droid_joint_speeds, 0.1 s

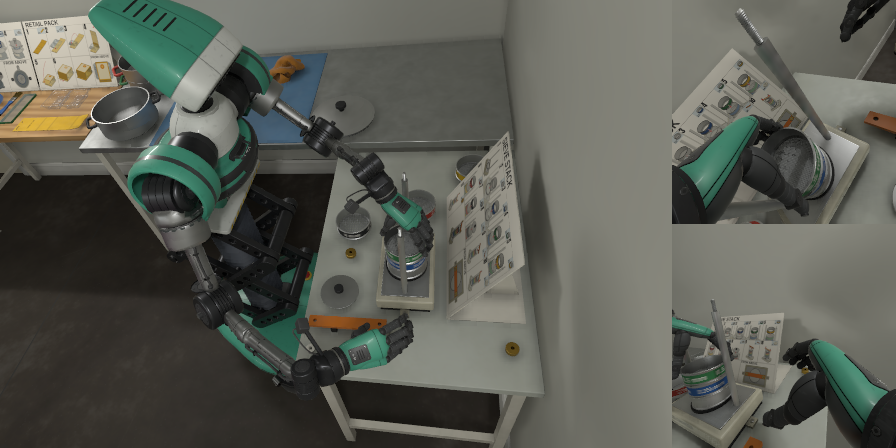R joints 17 23 29 86 89 -77 -26, 526 -346 172, 21 78 -58, 90 7 42, 84, tips 15 -3 124, 21 96 125, 4 96 125, -12 96 121, -27 96 106. L joints 52 0 -48 87 18 -83 31, 539 -106 155, -3 -4 -100, -92 39 1, 96, tips 15 16 122, 21 -110 123, 4 -106 125, -13 -102 122, -28 -100 104. Torso joints 232. Base. Camera 665 -812 1113, -25 60 -76, 97 21 -16

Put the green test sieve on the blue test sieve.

[0.00, 0.00, 0.00, 0.00, 0.00, 0.00, 0.00, 0.13, 0.000, 0.000, 0.000, 0.000, 0.000, 0.000, 0.000, 0.000, 0.000, 0.000, 0.000, 0.000, 0.000, 0.000, 0.000, 0.02, -0.01, 0.01, 0.00, 0.01, -0.02, 0.00, 0.00, 0.004, 0.021, -0.007, 0.000, -0.030, -0.008, -0.001, -0.024, -0.008, -0.002, -0.022, -0.001, 0.002, -0.005, -0.009, 0.000, 0.000, 0.000, 0.00]
